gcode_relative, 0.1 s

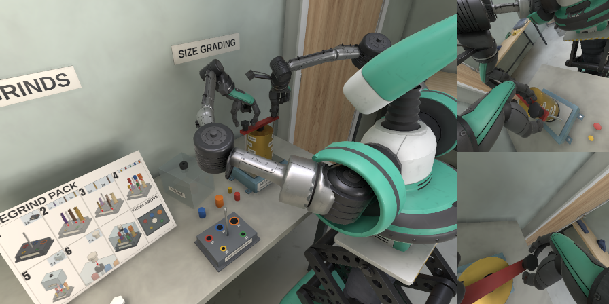R 505 -79 281, 0 0 -100, 63 -78 0, 43, tips 15 18 124, 24 76 125, 7 75 125, -10 40 65, -21 40 59. L 505 80 287, 1 0 -100, 47 88 0, 43, tips 15 -18 124, 24 -76 125, 6 -76 126, -10 -41 65, -22 -41 58. Base. Camera -101 621 712, 66 -50 -56, -63 -78 -5

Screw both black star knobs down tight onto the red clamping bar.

T1 G91 G1 X0.0 Y0.0 Z0.0 A0.0 B0.0 C9.5 S43.0
T1 M100 (little) -0.4 -1.1 0.6
T2 G91 G1 X0.0 Y0.0 Z0.0 A0.0 B0.0 C9.0 S42.7
